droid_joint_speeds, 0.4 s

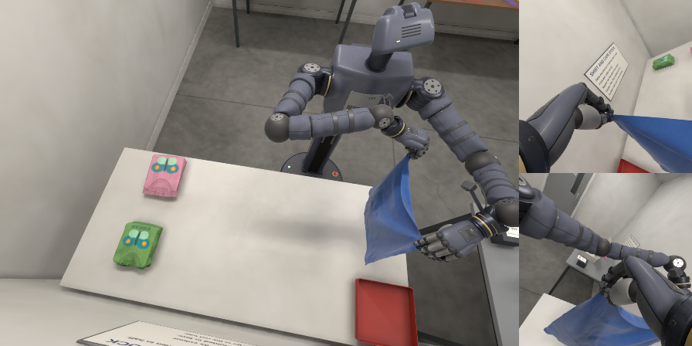R joints 102 19 -75 119 88 -45 26, 331 155 573, 3 37 -93, 9 92 37, 0, tips 15 46 122, 21 54 125, 4 55 124, -12 51 122, -28 53 109. L joints 79 39 -46 77 96 -66 -24, 664 156 573, 24 -35 -91, -52 74 -42, 0, tips 15 -42 125, 23 -52 126, 4 -50 125, -12 -47 122, -28 -49 109. Torso joints 859. Base. Camera 843 -304 1298, -41 -7 -91, -17 99 1

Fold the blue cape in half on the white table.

[0.01, 0.00, -0.01, -0.01, 0.01, 0.01, -0.01, 1.00, 0.000, 0.000, 0.000, 0.000, 0.000, 0.000, 0.000, 0.000, 0.000, 0.000, 0.000, 0.000, 0.000, 0.000, 0.000, 0.01, 0.00, -0.01, -0.01, 0.01, 0.01, -0.01, 1.00, 0.000, 0.000, 0.000, 0.000, 0.000, 0.000, 0.000, 0.000, 0.000, 0.000, 0.000, 0.000, 0.000, 0.000, 0.000, -0.080, 0.000, 0.000, 0.000]
